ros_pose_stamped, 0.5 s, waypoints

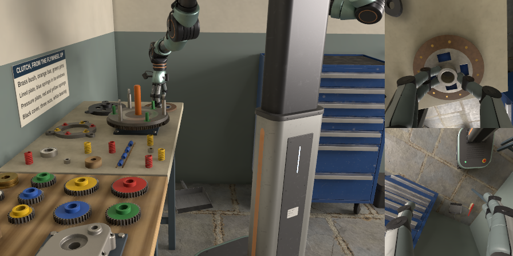R 302 -339 227, 0 0 -100, 0 100 0, 126, tips 0 -75 146, 12 74 147, -12 74 147. L 538 160 32, -1 1 -100, 65 -76 -2, 27, tips 0 22 145, 12 -22 146, -12 -23 146. Base. Camera -925 785 455, 83 -45 -32, -47 -88 1
right_pose: {position: {x: 0.3020, y: -0.3388, z: 0.2267}, orientation: {x: 0.000, y: 1.000, z: -0.001, w: 0.001}}
right_gripper: {position: 0.1261}
right_thumb: {thumb_x: 0.0000, thumb_y: -0.0749, thumb_z: 0.1456}
right_index: {index_x: 0.0115, index_y: 0.0737, index_z: 0.1467}
right_middle: {middle_x: -0.0115, middle_y: 0.0737, middle_z: 0.1467}
left_pose: {position: {x: 0.5381, y: 0.1598, z: 0.0322}, orientation: {x: -0.939, y: -0.344, z: 0.005, w: 0.008}}
left_gripper: {position: 0.0272}
left_thumb: {thumb_x: 0.0000, thumb_y: 0.0217, thumb_z: 0.1449}
left_index: {index_x: 0.0115, index_y: -0.0225, index_z: 0.1464}
left_middle: {middle_x: -0.0115, middle_y: -0.0226, middle_z: 0.1462}
base: {forward: 0.0000, left: 0.0000, turn_left: 0.000}

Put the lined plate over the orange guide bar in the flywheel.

right_pose: {position: {x: 0.3016, y: -0.3391, z: 0.2268}, orientation: {x: 0.000, y: 1.000, z: -0.001, w: 0.001}}
right_index: {index_x: 0.0115, index_y: 0.0736, index_z: 0.1468}
right_middle: {middle_x: -0.0115, middle_y: 0.0736, middle_z: 0.1468}
left_pose: {position: {x: 0.5154, y: 0.2140, z: 0.1225}, orientation: {x: -0.937, y: -0.348, z: 0.004, w: 0.008}}
left_gripper: {position: 0.0117}
left_thumb: {thumb_x: 0.0000, thumb_y: -0.0174, thumb_z: 0.1219}
left_index: {index_x: 0.0115, index_y: 0.0095, index_z: 0.1313}
left_middle: {middle_x: -0.0115, middle_y: 0.0084, middle_z: 0.1322}
